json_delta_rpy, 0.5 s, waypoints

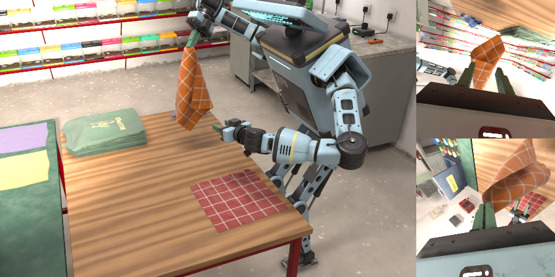R 532 -56 1248, 59 43 -68, -67 -19 -71, 3. L 482 136 985, 19 -97 -16, 98 20 -1, 46. Base. Camera 988 1351 1693, -30 -81 -50, -93 36 -2

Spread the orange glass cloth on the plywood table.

{"right": {"position": {"x": 1.6, "y": -0.7, "z": 0.2}, "rotation": {"roll": 0.0, "pitch": 0.0, "yaw": 9.2}, "grip": 0.04}, "left": {"position": {"x": 4.8, "y": -17.2, "z": 5.6}, "rotation": {"roll": -2.9, "pitch": -0.5, "yaw": -2.0}}, "base": {"forward": 0.0, "left": 0.2, "turn_left": 0.0}}
